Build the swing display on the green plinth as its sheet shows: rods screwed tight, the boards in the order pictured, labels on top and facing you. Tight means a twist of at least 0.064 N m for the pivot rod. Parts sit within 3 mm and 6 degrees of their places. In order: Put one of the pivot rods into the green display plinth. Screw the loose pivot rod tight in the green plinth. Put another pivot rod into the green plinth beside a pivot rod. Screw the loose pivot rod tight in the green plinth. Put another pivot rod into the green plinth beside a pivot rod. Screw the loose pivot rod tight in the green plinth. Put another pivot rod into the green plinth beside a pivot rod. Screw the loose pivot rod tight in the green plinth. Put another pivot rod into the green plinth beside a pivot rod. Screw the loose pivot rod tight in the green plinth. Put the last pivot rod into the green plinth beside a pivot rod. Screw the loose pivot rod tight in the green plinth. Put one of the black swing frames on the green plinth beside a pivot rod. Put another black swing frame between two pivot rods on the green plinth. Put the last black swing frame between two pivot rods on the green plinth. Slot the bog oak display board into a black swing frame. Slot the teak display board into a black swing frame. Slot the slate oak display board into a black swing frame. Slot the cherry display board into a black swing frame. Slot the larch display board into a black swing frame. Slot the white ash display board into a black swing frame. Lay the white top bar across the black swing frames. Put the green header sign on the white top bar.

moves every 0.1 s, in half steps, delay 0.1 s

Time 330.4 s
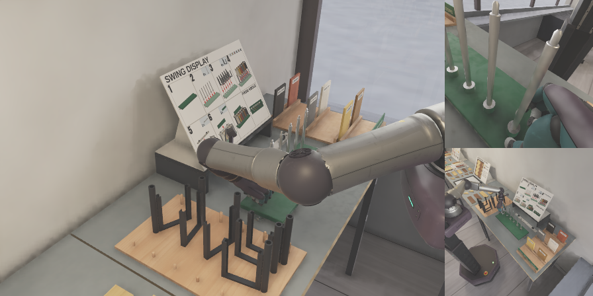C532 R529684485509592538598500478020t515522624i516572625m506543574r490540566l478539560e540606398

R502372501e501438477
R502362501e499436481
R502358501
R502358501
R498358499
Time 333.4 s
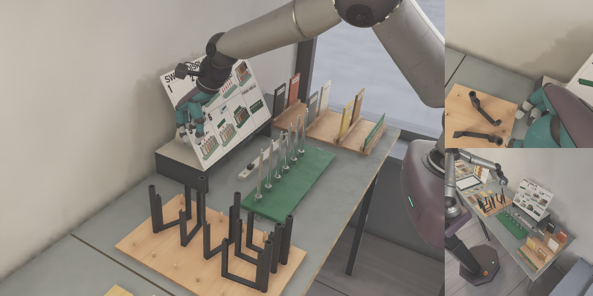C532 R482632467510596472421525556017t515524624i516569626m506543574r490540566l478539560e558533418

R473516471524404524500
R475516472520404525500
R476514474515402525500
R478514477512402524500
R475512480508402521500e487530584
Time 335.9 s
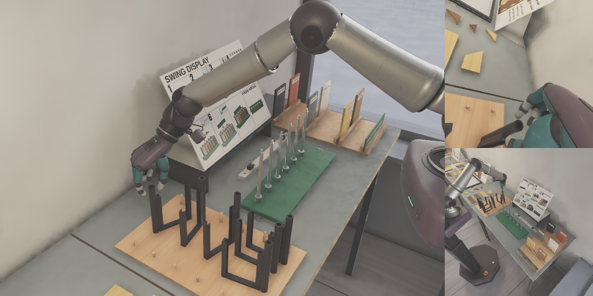C532 R459660454498600499416498446017t515524624i516569626m506543574r490540566l478539560e546556445

hold
hold
Rt500504500i500496500
hold
Rt500503500i500496500
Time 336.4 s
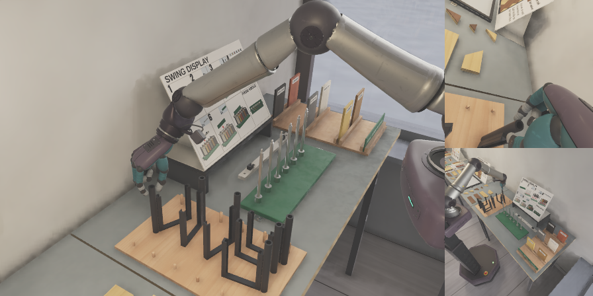C532 R459660454498600499416498446007t515530624i516562625m506543574r490540566l478539560e546556445

Rt500499500
Rt501505498i501494498m500500499r500500499l501500499
Rt501512496i502489496m500500497r500500497l501500497
Rt501518494i502485494
Ri502486495m500500497r500500497l501500497
Rt502516495m500500497r500500497
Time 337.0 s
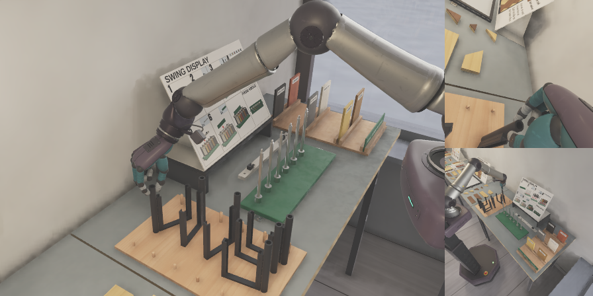C532 R459660454498600499416498446004t515532623i516559625m506544571r490540563l479539557e546556445

Rm500500497r500500497l501500498
Rm500500497r500500497l500500498
hold
Rm500500497r500501497l500500498
hold
R504490501m500500497r500501498l500501498
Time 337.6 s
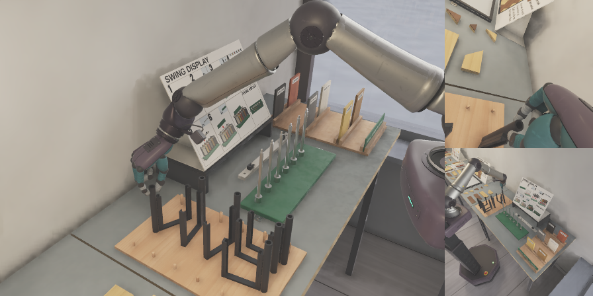C532 R459660454498600499416498446004t515532624i516559625m506544566r490540559l479539553e546556445

R504478501
R502454501m500501498r499501499l500501499
R502424501e512464481
R502394501e520450475
R502374499t500515495m500500499r500501499l500501499e527442473
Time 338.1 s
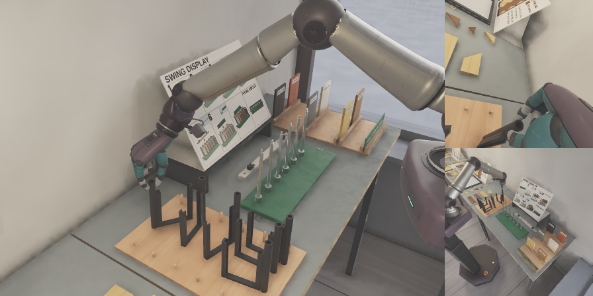C532 R459652454498600499416498446004t516533624i516559625m506545563r490542557l478541551e549550442

R506364502e532440476
R510360507e535440481
R525366520e541440487
R545376537e549438498
R569398554498502499500e556438508
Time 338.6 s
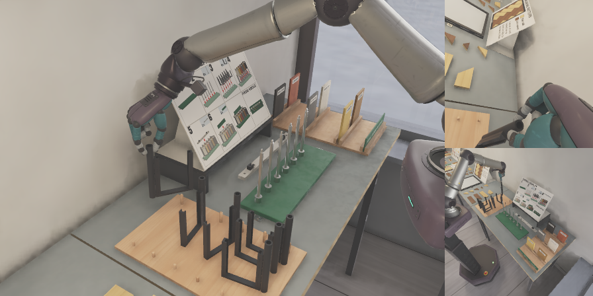C532 R461625455498600499416498446004t516533624i516559625m506545563r490542556l478541551e557536439

R588420570497506503500e564438517
R599444580496510505500
R606464586496512507500
R610476587496512507500
R612482588496510507500
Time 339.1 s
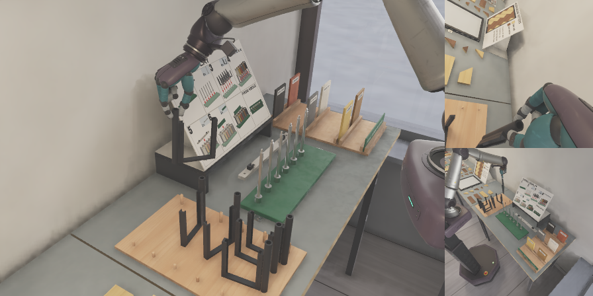C532 R479611470495600497413494451004t516533624i516559625m506545563r490542556l478542551e571524443

R612484588496510505500
R614486588496510505500
R614486588496510505500
R614486588498510506500e543482523
R612486588498510506500
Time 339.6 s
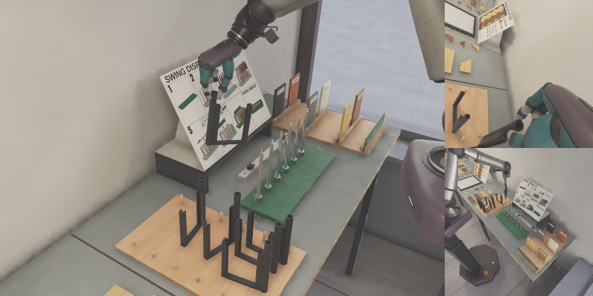C532 R501608488490599495410489458004t516533624i516559625m506545563r490542556l478542551e583518448

R612486588498510506500
R611486589496510505500
R611486589496510505500
R611486589498510506500
R612486588498510506500
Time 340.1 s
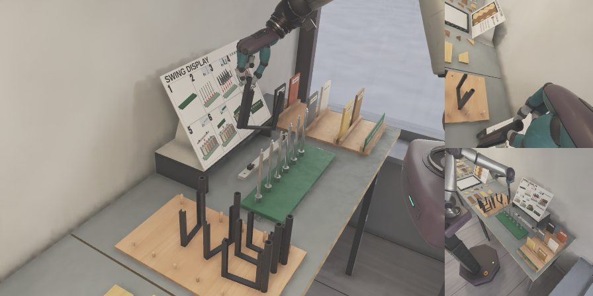C532 R524606506485599495408484465004t516533624i516559625m506545563r490542556l478542551e591517454

R612486586498510506500
R614486586498510508500
R614488588498512508500e524514545
R614490588497516511500e525518549
R612492588497516511500
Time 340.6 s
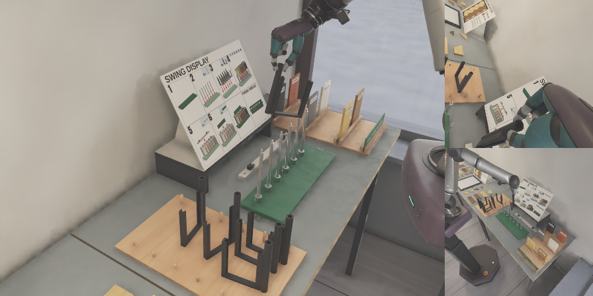C532 R546603524479598495406478472004t516533624i516559625m506545563r490542556l478542551e597518463

R614494586497516511500
R614498586500512508500
R612504586
R604518579
R591536571
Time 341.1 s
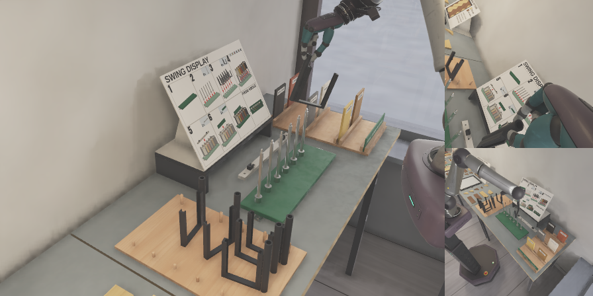C532 R569603542473596496406472481004t516533624i516559625m506545563r490542556l478542551e604525476

R570546552
R541546529
R518534510
R504520499
hold
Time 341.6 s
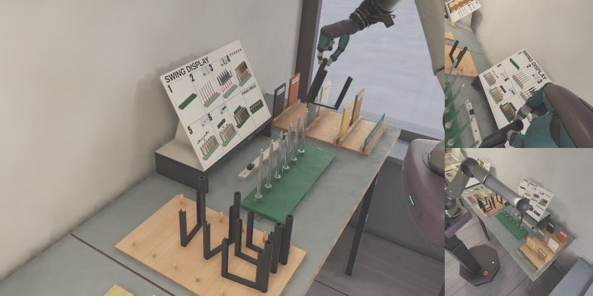C532 R580611551472596496406472481004t516533624i516559625m506545563r490542556l478542551e607531484

hold
hold
hold
hold
hold
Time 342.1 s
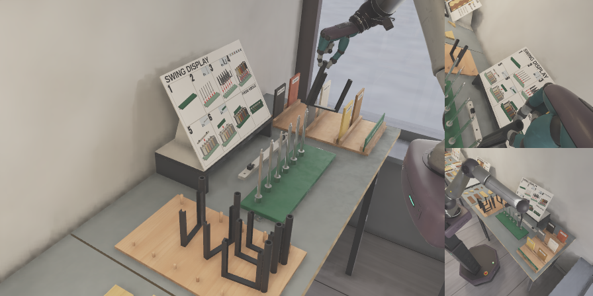C532 R580612551473596496406472481004t516533624i516559625m506545563r490542556l478542551e607532484

R499498496
R500496494
hold
hold
Rt500514495i503485494r500501500
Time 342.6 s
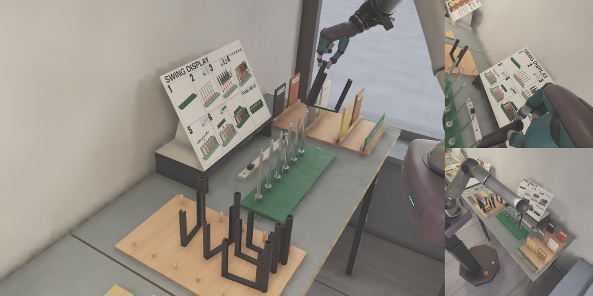C532 R580612550473596496406472481004t516533624i516559625m506545563r490542556l478541551e607531484

hold
hold
R501500496
R502502494
R502502492
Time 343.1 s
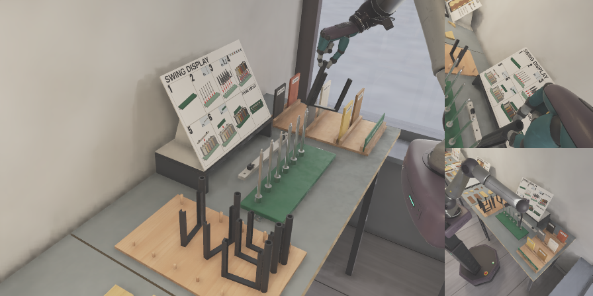C532 R580612550473596496406472481004t515533623i517558625m506545563r490543556l478541551e607531484

R502502492
R502502492
R502504492
hold
R502502494
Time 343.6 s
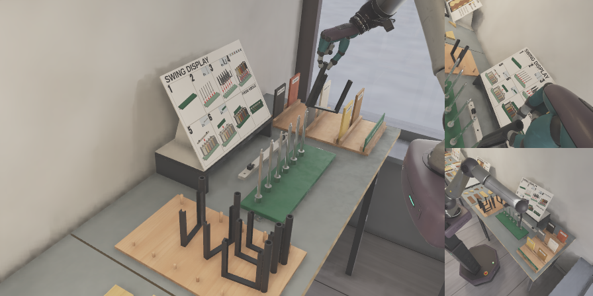C532 R580613549473596496406472481004t515533623i517558625m506545563r490543556l478541551e607531483

R502500494
hold
hold
hold
R501500498
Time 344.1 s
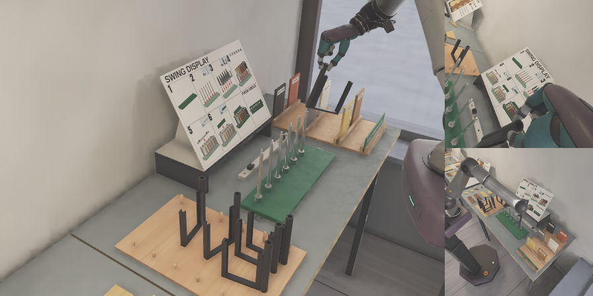C532 R580613549473596496406472481004t515533623i517558625m506545563r490543556l478541551e607531483

R501502498
R501506498
R501508498
R501510498
R503510497
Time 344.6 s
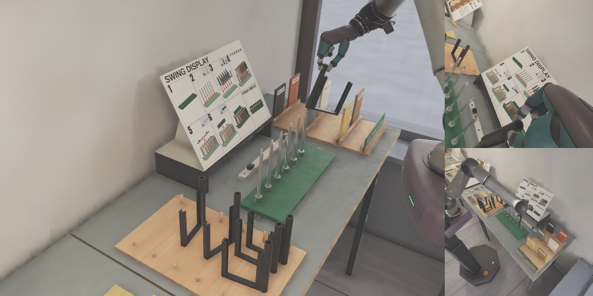C532 R580614549473596496406472481004t515533623i517558625m506545563r490543556l478541551e607531484

R505510497e494508507
R505510497
R504510499
R502510499
R502510499t501515496
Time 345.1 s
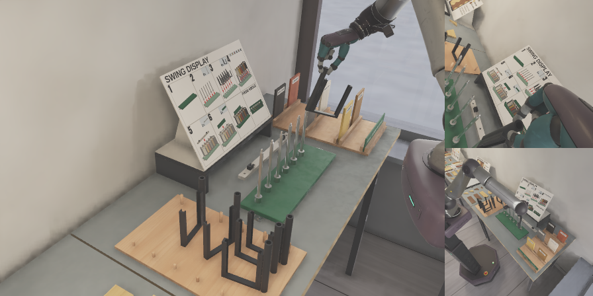C532 R580617549473596496406472481004t515532623i517558625m506545563r490543556l478541551e606533485

R501508496
hold
hold
hold
R489498497500500492500
